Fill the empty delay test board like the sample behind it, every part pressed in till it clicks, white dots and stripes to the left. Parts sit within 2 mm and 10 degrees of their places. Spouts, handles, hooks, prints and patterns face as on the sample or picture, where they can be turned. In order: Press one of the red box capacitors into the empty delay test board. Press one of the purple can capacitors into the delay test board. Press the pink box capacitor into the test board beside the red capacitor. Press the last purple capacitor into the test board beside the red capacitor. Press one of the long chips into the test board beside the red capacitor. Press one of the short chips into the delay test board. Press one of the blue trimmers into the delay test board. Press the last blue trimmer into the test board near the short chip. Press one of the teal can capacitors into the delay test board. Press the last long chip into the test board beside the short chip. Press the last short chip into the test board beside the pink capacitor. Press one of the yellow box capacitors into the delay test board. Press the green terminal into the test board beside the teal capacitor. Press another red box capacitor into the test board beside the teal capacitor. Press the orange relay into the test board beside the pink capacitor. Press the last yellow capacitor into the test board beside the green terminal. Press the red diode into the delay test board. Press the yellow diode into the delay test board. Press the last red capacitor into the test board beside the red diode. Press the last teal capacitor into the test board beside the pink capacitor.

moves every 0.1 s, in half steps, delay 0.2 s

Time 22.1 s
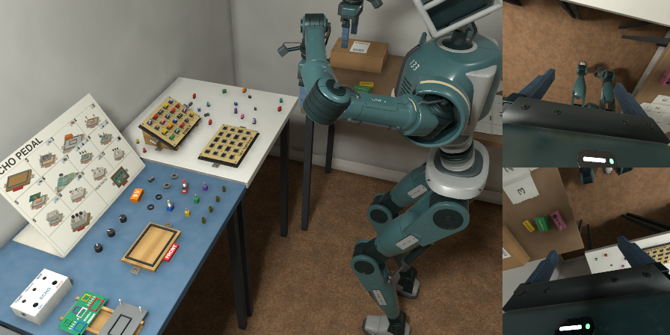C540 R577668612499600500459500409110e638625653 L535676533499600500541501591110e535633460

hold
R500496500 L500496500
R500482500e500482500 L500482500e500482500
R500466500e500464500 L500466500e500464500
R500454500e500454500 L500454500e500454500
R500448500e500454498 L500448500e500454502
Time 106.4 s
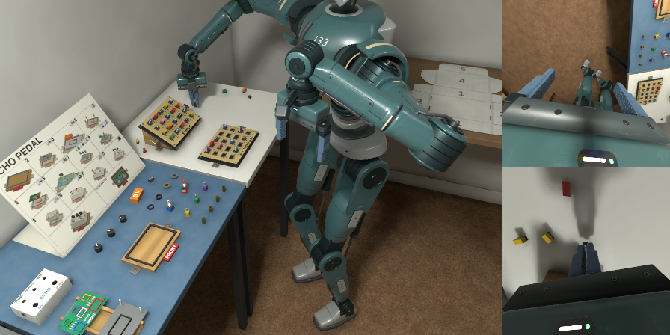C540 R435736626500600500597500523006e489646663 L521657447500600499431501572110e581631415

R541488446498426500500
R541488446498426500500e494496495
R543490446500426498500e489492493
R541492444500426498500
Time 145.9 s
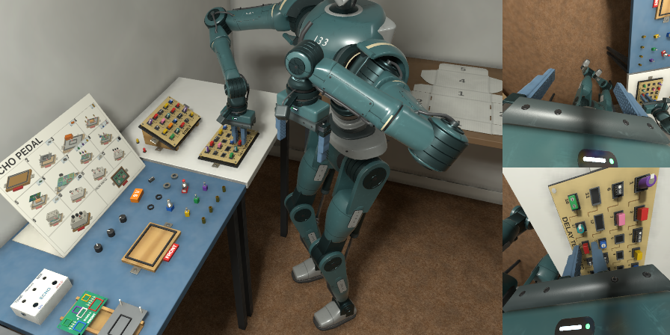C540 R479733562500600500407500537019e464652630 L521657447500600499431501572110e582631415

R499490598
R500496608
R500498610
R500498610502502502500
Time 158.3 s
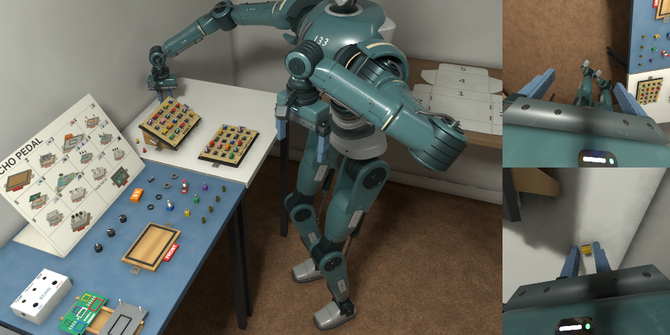C540 R402740636499600500400499498025e470653641 L521657447500600499431501572110e582631415

hold
hold
hold
hold
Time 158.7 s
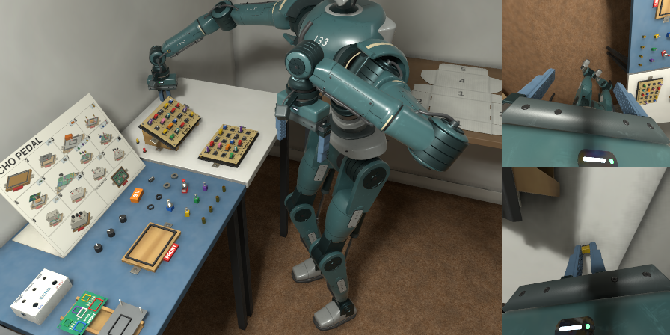C540 R402740636499600500400499498014e470653641 L521657447500600499431501572110e582631415

R506488503500496500500
R517466508500488500500
R532446505500482500500
R547432494500476500500
R559430475500474500500
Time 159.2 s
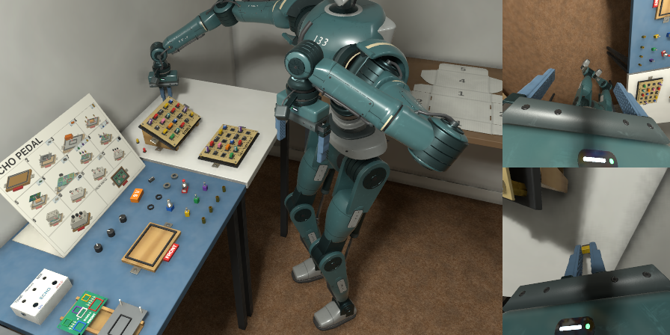C540 R406734637499600500400499490014e473648648 L521657447500600499431501572110e582631415

R564438456500472498500
R566450438500472498500
R565464426500472498500
R562476419500472498500
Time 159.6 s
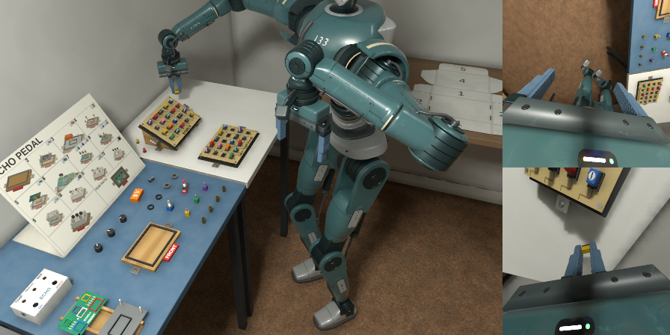C540 R419720628499600500405499470014e483641659 L521657447500600499431501572110e582631415

R560484413500472500500e498490500
R559490411500472500500e489490493
R555496409500472498500e480494482
R553500408500472498500e474500474
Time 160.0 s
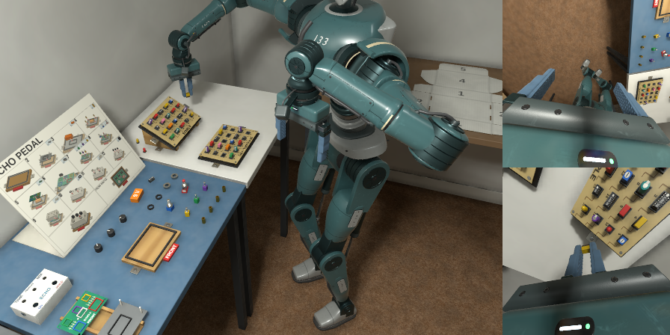C540 R432716610498600500413499451014e484639659 L521657447500600499431501572110e582630415

R553504407500472500500e467496465
R551508406500472500500
R549510406500472500500
R549514406498474500500
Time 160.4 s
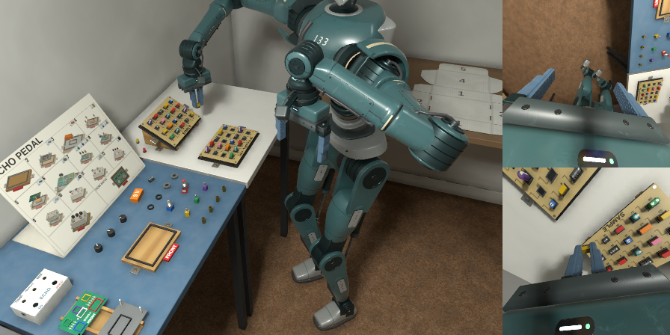C540 R444717590499600500425499434014e476638652 L521657447500600499431501572110e582631415

R547518406498474500500
R547520406500472500500
R545524404500472500500
R543528408498472500500e460512412
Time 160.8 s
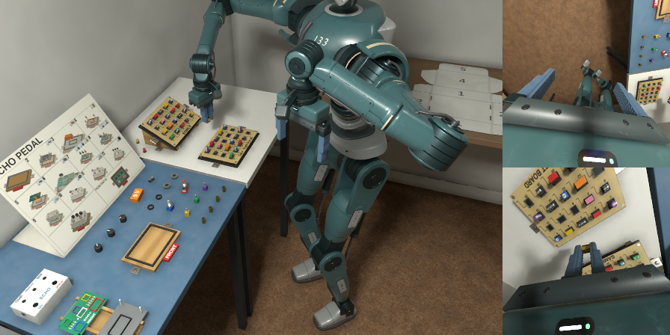C540 R454720570498600500440499420014e467641638 L521657447500600499431501572110e582631415

R540532413498472500500e468516415
R533534429500474500500
R525536446500478500500
R515530469498486500500
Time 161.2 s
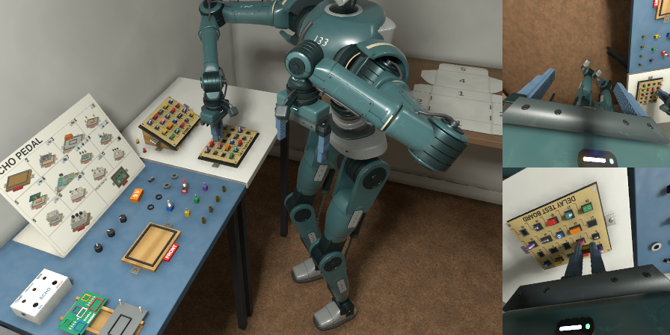C540 R462727552498600500457500410014e459645620 L521657447500600499431501572110e582631415

R505514486498494500500
hold
R500500500
hold
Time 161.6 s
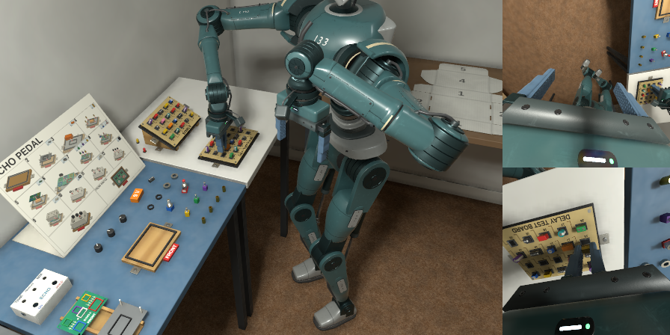C540 R464731548499600499463499407014e459647616 L521657447500600499431501572110e582631415

R502506502
R504518502500500498500
R504524502
R502520500
R498516500
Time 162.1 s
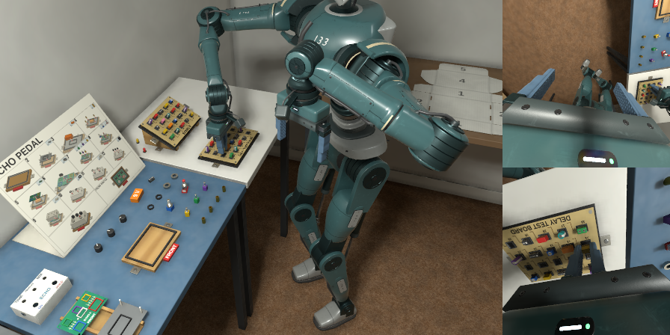C540 R464734548499600500463499407014e459648616 L521657447500600499431501572110e582631415

R498518500
R500522500
R500530500
R500526500
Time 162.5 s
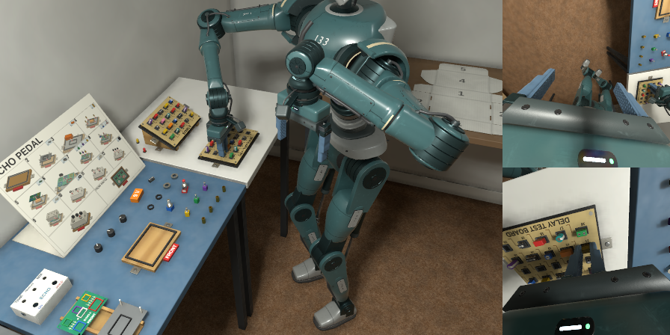C540 R464736548499600500463499407014e459650615 L522657447500600499431501572110e582631415

R498508502
R498502502
R500500500
hold
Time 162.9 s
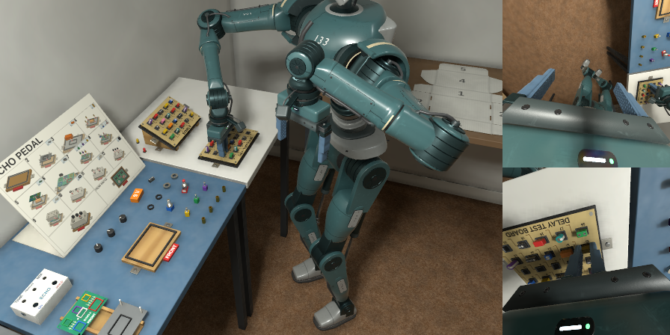C540 R464736548500600500463499407014e459650615 L521657447500600499431501572110e582631415

R498500500
hold
R498500500500500500510
R498500500500500500509
hold
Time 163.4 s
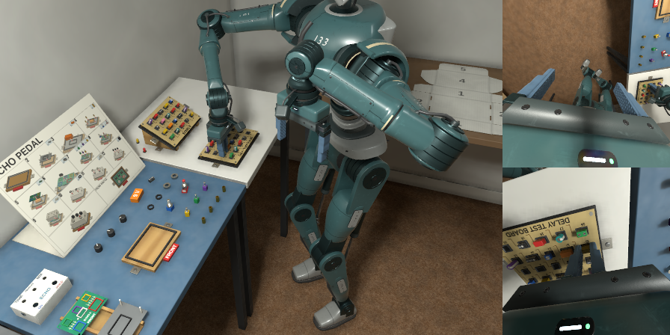C540 R464736548500600500463499407014e459650615 L521657447500600499431501572110e582631415

hold
R502490500
R502470500
R500450500
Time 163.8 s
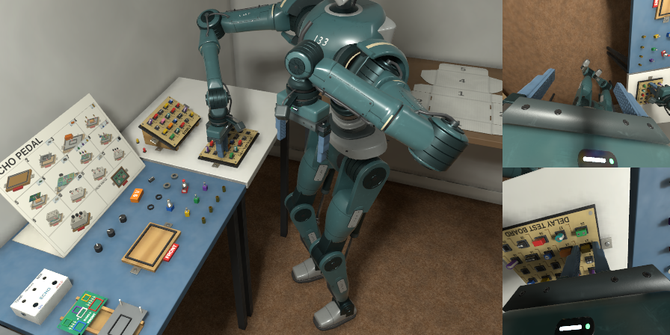C540 R464736548500600500463500407023e459650615 L521657447500600499431501572110e582631415

R498434500
R500430502
R500438500e499460506
R500458500e500470502
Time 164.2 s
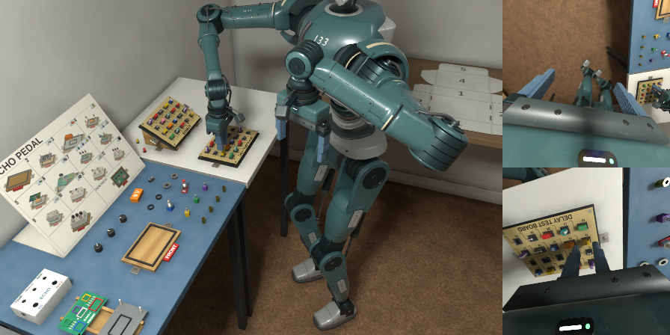C540 R464724548499600499463499407023e459643618 L521657447500600499431501572110e582631415

R500482500e500488500
hold
hold
hold
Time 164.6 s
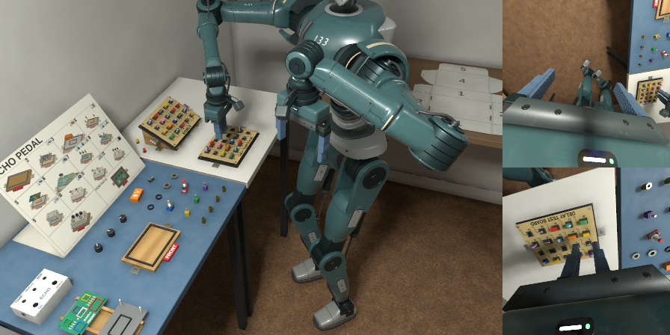C540 R464717548500600500463499407023e459639618 L521657447500600499431501572110e582631415

B501502502
R500500500 B502506506
B504512513
B507519520
B509525526
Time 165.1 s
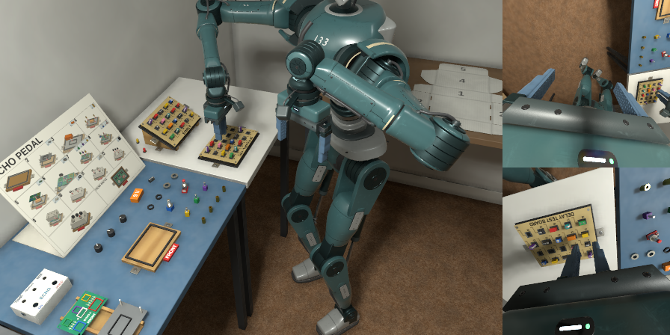C540 R464717546500600499464499407023e457639614 L522657445500600499430501571110e584631413

B510530530
B511533534
B511535536
B512535537
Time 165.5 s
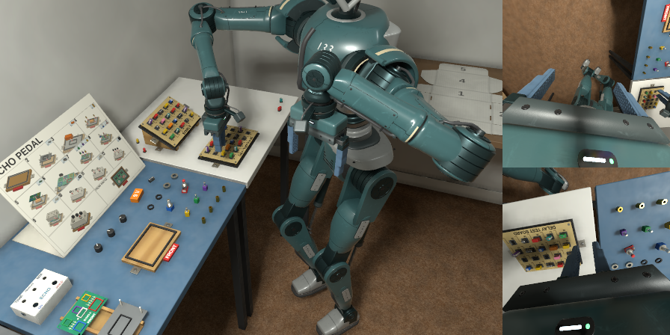C540 R465717529500600499471499404023e454639598 L529657432500600499425501566110e592631406

B512534535
B511533534
B509529530
B508524525
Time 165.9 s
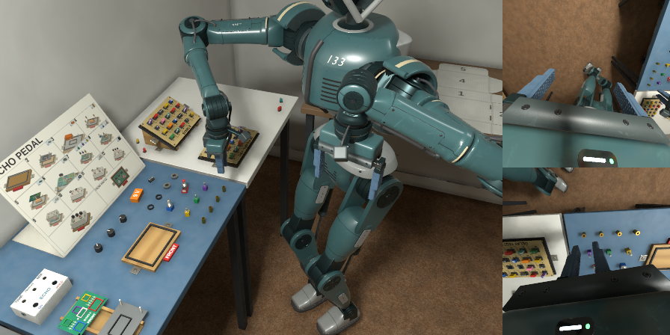C540 R468717499500600500483500402023e449639563 L544657411500600499418501557110e612631391

B507519520
B505513514
B502506507
B505504508
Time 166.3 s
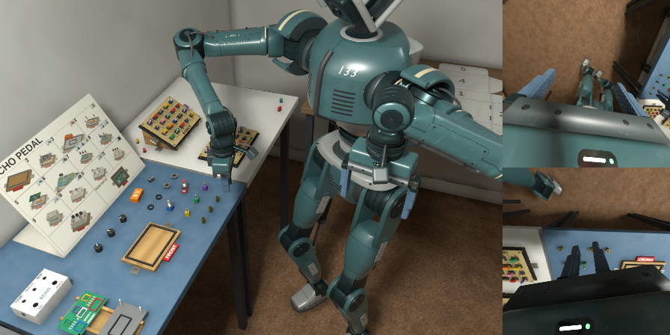C540 R472717482500600500490500401023e448639547 L554657399500600499414501551110e622631385

B516507520
B530514538
B542520553
B548524561
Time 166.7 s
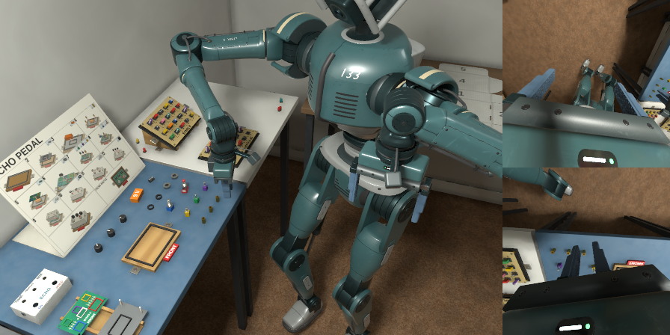C540 R472717476500600499493499400023e446639541 L557656397500600498412501548110e624631384

B549525562
B543522557
B534517545
B521511528
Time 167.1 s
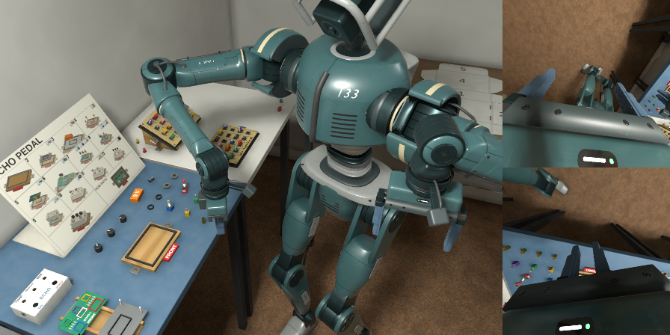C540 R469717436500600499512500401023e430639491 L567657374501600499405501530110e637631375

hold
hold
hold
hold
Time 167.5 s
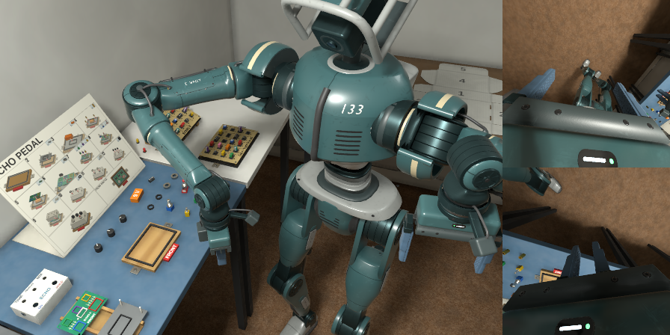C540 R471717421500600500519500402023e428639478 L573657366501600499403501524110e641631373

hold
hold
hold
hold
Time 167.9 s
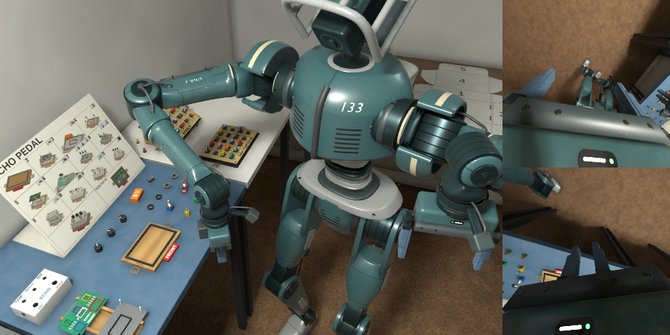C540 R471717422500600499519499402023e428639479 L573657367501600499403501524110e641631373

hold
R500502500 L500502500
R500512500e500512500 L500512500e500514500
R500530500e500530500 L500530500e500530500
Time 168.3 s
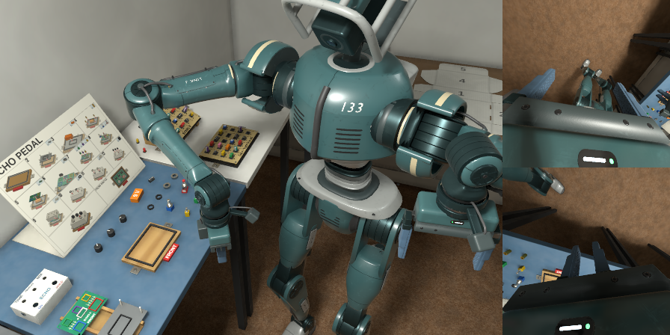C540 R471717422500600499519499402023e428639479 L573657367501600499403501524110e641631373

R500544500e500544500 L500544500e500542500
R500548500e500546500 L500548500e502544500
R500546500e500542498 L500546500e502540502
R500536500e500536500 L500536500e500538500
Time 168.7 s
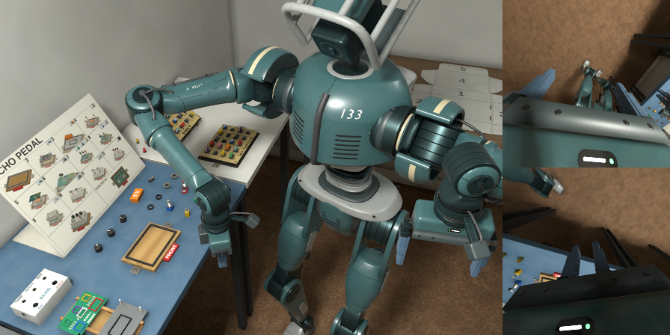C540 R471724422500600499519499402023e428648479 L573664367501600499403501524110e641639373

R500518500e500524502 L500518500e496528498
hold
hold
hold
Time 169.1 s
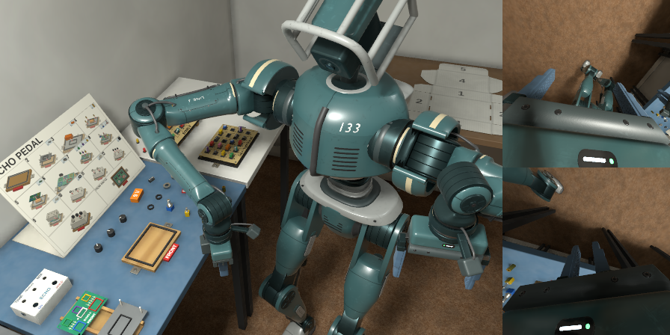C540 R471730422500600499519499402023e428653479 L573670367501600499403501524110e641645373

hold
R500502500
R500494500e500494500 L500494500e500492500
R500480500e500478500 L500478500e500478500
R500462500e500464500 L500462500e500464500
